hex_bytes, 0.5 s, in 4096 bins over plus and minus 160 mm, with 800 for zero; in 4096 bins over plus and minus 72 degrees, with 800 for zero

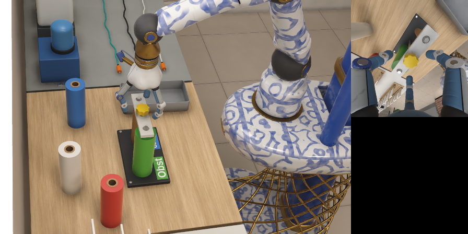R 15 990 1043, 0 100 -1, 95 0 32, 79, tips 0 -48 146, 41 24 146, -41 24 147. Base. Camera 1212, 7 70 71, 99 -11 0

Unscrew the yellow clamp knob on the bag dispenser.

8118118847FE8007E1BBE8008E380074F7998018A979A801800800800
